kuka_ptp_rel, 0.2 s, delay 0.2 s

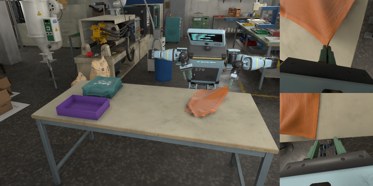R joints 142 56 -90 137 100 -76 81, 393 -155 124, 17 27 -95, 5 -96 -26, 46. L joints 133 60 -93 134 80 -73 -25, 461 198 78, 35 -21 -91, -91 14 -38, 3. Torso joints 299. Base. Camera 2165 -114 788, -87 -25 -43, -26 96 -3

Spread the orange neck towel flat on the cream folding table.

L: PTP_REL {A1 -1.34, A2 2.15, A3 -0.10, A4 -2.25, A5 1.04, A6 1.74, A7 -5.69}
L: GRIP(0.4)
